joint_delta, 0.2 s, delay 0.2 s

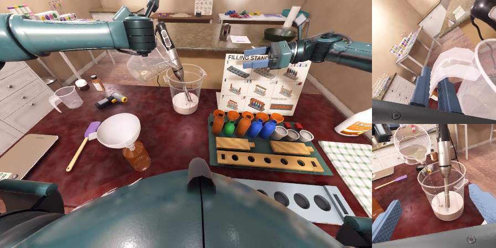R joints 104 47 -114 68 1 58 -90, 607 -177 321, 23 94 -26, 97 -24 0, 100. L joints 109 38 -101 106 -155 95 36, 612 239 392, 86 48 -19, 12 -53 -84, 12. Torso joints 492. Base. Head 5 50. Camera 107 7 516, 64 6 -76, 9 -100 0

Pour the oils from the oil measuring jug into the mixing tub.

R500501500502500499499500 L541447450474520513476488 B500500500
